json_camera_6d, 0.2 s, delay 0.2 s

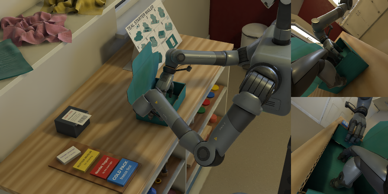R 100 14 2030, 3 80 60, -56 51 -66, 68, tips 17 3 123, 27 87 125, 6 88 124, -16 89 121. L 37 71 1899, -4 55 84, -40 76 -51, 43, tips 17 -18 123, 26 -78 125, 6 -77 125, -15 -76 121. Base. Camera 1248, -5 -80 -60
{"right": {"position": [0.100, 0.014, 2.030], "rotation": [0.831, 0.314, -0.458, -0.555, 0.511, -0.656], "gripper": 0.068, "thumb": [0.017, 0.003, 0.123], "index": [0.027, 0.087, 0.125], "middle": [0.006, 0.088, 0.124], "ring": [-0.016, 0.089, 0.121]}, "left": {"position": [0.037, 0.071, 1.899], "rotation": [0.913, 0.361, -0.189, -0.405, 0.756, -0.514], "gripper": 0.043, "thumb": [0.017, -0.018, 0.123], "index": [0.026, -0.078, 0.125], "middle": [0.006, -0.077, 0.125], "ring": [-0.015, -0.076, 0.121]}, "base": [0.000, 0.000, 0.000]}

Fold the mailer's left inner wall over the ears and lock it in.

{"right": {"position": [0.102, 0.025, 2.040], "rotation": [0.833, 0.307, -0.460, -0.553, 0.502, -0.666], "gripper": 0.065, "thumb": [0.016, 0.007, 0.123], "index": [0.027, 0.088, 0.125], "middle": [0.006, 0.088, 0.124], "ring": [-0.016, 0.089, 0.121]}, "left": {"position": [0.034, 0.080, 1.909], "rotation": [0.898, 0.417, -0.139, -0.409, 0.677, -0.612], "gripper": 0.041, "thumb": [0.017, -0.019, 0.123], "index": [0.026, -0.075, 0.125], "middle": [0.006, -0.076, 0.125], "ring": [-0.015, -0.072, 0.121]}, "base": [0.000, 0.000, 0.000]}
